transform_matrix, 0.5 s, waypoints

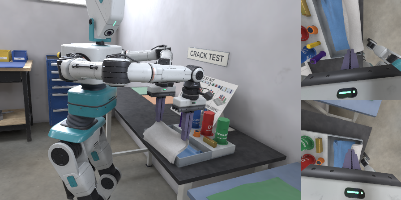R 539 -215 103, 0 0 -100, -75 -66 0, 2. L 404 -60 104, 0 0 -100, -76 -65 0, 2. Base. Camera 550 -1066 489, -18 94 -28, 97 21 8
right matrix: 0.658 -0.753 -0.002 0.539 -0.753 -0.658 -0.003 -0.215 0.001 0.003 -1.000 0.103; gripper: 0.002
left matrix: 0.654 -0.757 -0.001 0.404 -0.757 -0.654 0.001 -0.060 -0.001 0.000 -1.000 0.104; gripper: 0.002
base: 0.000 0.000 0.000

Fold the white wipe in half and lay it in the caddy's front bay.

right matrix: 0.657 -0.754 0.003 0.569 -0.754 -0.657 -0.003 -0.188 0.004 -0.001 -1.000 0.076
left matrix: 0.653 -0.757 0.000 0.436 -0.757 -0.653 0.002 -0.032 -0.001 -0.002 -1.000 0.076; gripper: 0.001
